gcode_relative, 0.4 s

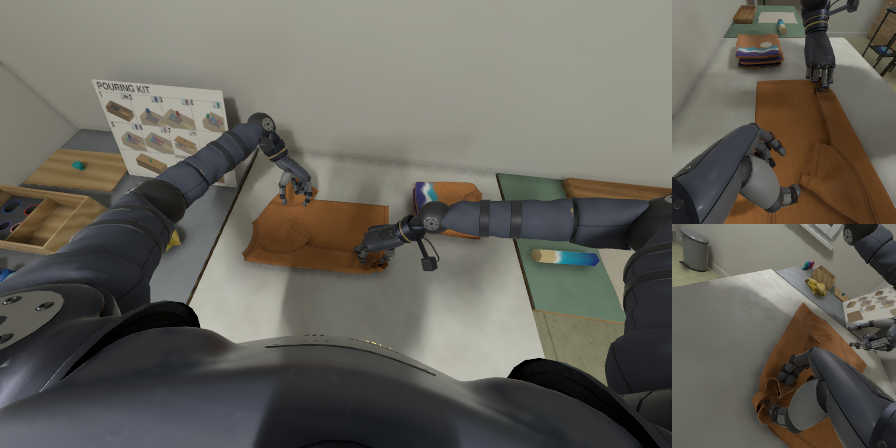R 364 -65 26, -8 1 -100, -7 100 1, 35, tips 15 22 124, 23 71 125, 6 72 125, -10 40 66, -21 39 59. L 499 191 74, -57 9 -82, -22 94 26, 29, tips 15 -16 124, 15 -77 125, 6 -44 74, -10 -40 66, -22 -39 59. Base. Head 8 60. Camera 116 9 638, 49 7 -87, 14 -99 0

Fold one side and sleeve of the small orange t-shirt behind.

T1 G91 G1 X-0.1 Y0.1 Z-0.4 A0.5 B0.1 C0.1 S32.9
T1 M100 (thumb) -0.1 1.9 -0.1
T1 M100 (index) 0.0 -2.2 0.0
T1 M100 (middle) 0.0 -1.7 -0.1
T2 G91 G1 X0.0 Y0.0 Z0.0 A0.0 B0.0 C0.0 S29.3
